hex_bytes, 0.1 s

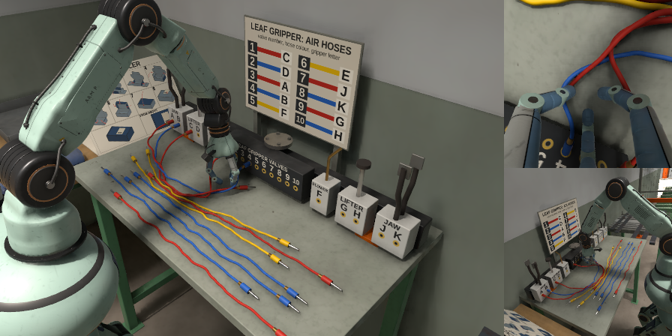R -76 720 1048, 13 99 -11, -56 16 81, 35, tips 0 -29 147, 21 12 147, -21 12 147. Base. Camera 752, 0 54 84, 100 0 0

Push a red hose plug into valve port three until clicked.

84A8057607A97DC7DBBB780080E801800800800800800800800800800
